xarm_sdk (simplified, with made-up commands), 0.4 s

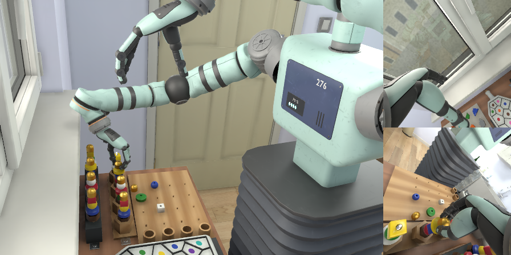R 468 -295 124, 0 0 -100, -66 75 0, 15, tips 13 25 104, 20 52 105, 5 53 105. L 483 82 530, 0 0 -100, -100 0 0, 81, tips 13 10 103, 18 -89 104, 3 -90 105. Base. Camera 637 590 705, -36 -82 -45, -93 37 8
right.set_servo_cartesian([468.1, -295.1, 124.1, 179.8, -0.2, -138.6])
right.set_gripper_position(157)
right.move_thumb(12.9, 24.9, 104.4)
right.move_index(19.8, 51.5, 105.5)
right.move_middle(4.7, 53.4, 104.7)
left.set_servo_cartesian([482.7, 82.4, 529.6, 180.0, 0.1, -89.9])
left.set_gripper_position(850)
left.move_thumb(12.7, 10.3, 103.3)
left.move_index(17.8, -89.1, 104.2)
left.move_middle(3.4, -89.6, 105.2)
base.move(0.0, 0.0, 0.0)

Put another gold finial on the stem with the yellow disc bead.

right.set_servo_cartesian([467.1, -293.8, 124.5, 179.8, -0.4, -153.2])
right.set_gripper_position(6)
right.move_thumb(12.9, 32.0, 102.4)
right.move_index(19.3, 47.7, 104.4)
right.move_middle(4.7, 49.6, 104.0)
left.set_servo_cartesian([481.9, 83.3, 529.9, 180.0, 0.1, -89.9])
base.move(-0.1, 0.0, 0.0)
